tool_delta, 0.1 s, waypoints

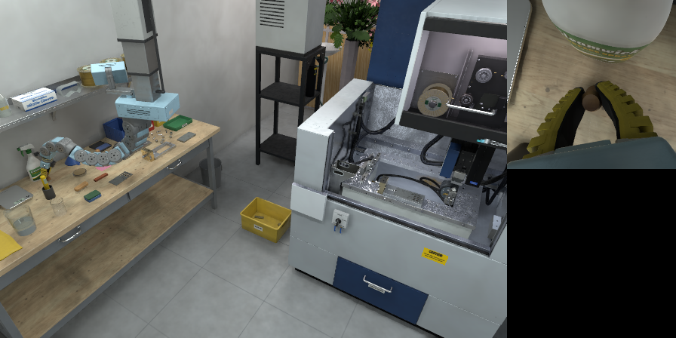R -1411 1375 1975, -39 92 1, 2 -1 100, 15. Base. Camera 1429, 0 56 83, 100 0 0

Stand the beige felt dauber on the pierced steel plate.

R504500485501499500487 B500500500
